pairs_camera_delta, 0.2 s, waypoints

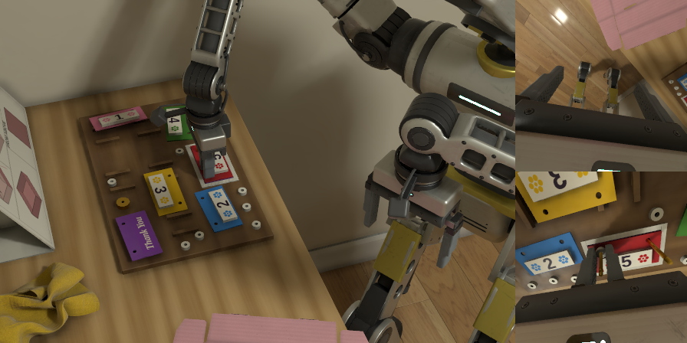R -97 -8 1651, -1 73 68, -32 -65 69, 15. L 210 93 1210, -1 73 68, -77 -44 46, 110. Base. Camera 1159, 1 -73 -68

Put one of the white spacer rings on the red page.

R: position x=+0 y=+3 z=+3 rotation rx=+0.0 ry=+0.0 rz=+0.7 grip=+10 | L: position x=+0 y=+0 z=+0 | base forward=+0 left=+0 turn_left=+0.0
